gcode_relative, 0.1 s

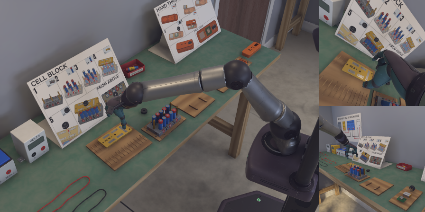R 676 231 102, 0 -1 -100, 95 -32 1, 54, tips 15 -1 124, 15 94 125, 7 43 74, -10 41 66, -21 39 60. Base. Camera 24 1193 1235, 32 -67 -68, -89 -45 2

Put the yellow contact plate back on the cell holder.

G91 G1 X0.4 Y-0.2 Z-6.3 A0.0 B0.0 C0.0 S54.1
